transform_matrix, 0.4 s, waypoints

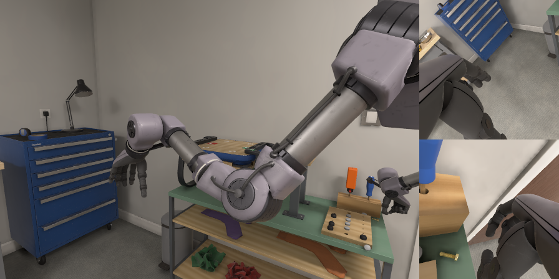R 137 -608 746, 11 4 -99, -41 -91 -8, 10, tips 16 29 108, 22 64 110, 5 44 74, -11 40 66, -27 38 60. L 592 424 994, 0 0 -100, -100 0 0, 96, tips 15 12 123, 26 -105 124, 5 -106 125, -16 -106 122, -40 -102 103. Base. Camera -58 693 1263, 74 -65 -17, -66 -76 2
right matrix: 0.904 -0.415 0.107 0.137 -0.420 -0.907 0.036 -0.608 0.082 -0.078 -0.994 0.746; gripper: 0.010; thumb: 0.016 0.029 0.108; index: 0.022 0.064 0.110; middle: 0.005 0.044 0.074; ring: -0.011 0.040 0.066; little: -0.027 0.038 0.060
left matrix: 0.001 -1.000 0.001 0.592 -1.000 -0.001 0.000 0.424 0.000 -0.001 -1.000 0.994; gripper: 0.096; thumb: 0.015 0.012 0.123; index: 0.026 -0.105 0.124; middle: 0.005 -0.106 0.125; ring: -0.016 -0.106 0.122; little: -0.040 -0.102 0.103
base: 0.000 0.000 0.000

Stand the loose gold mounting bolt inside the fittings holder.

right matrix: 0.897 -0.417 0.148 0.182 -0.418 -0.908 -0.025 -0.589 0.145 -0.040 -0.989 0.729; gripper: 0.009; middle: 0.005 0.043 0.074; little: -0.027 0.038 0.059
left matrix: 0.001 -1.000 0.001 0.592 -1.000 -0.001 0.000 0.425 0.000 -0.001 -1.000 0.994
